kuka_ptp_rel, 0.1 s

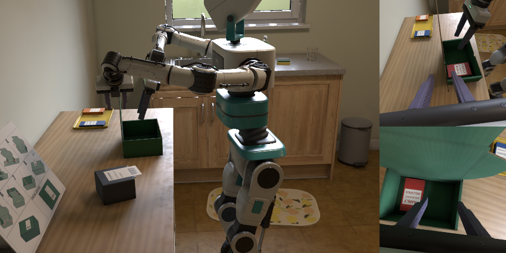R joints 108 25 -104 109 85 -76 85, 477 -67 124, 32 0 -95, -1 -100 -1, 79. L joints 101 39 -91 62 132 -83 -66, 576 155 238, -1 -64 -77, -100 1 0, 45. Torso joints 393. Base. Camera 562 1749 727, -15 -93 -35, -98 17 -2

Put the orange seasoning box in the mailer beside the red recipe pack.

R: PTP_REL {A1 0.85, A2 4.77, A3 -0.94, A4 1.91, A5 -0.76, A6 0.39, A7 -2.39}
R: GRIP(75.7)
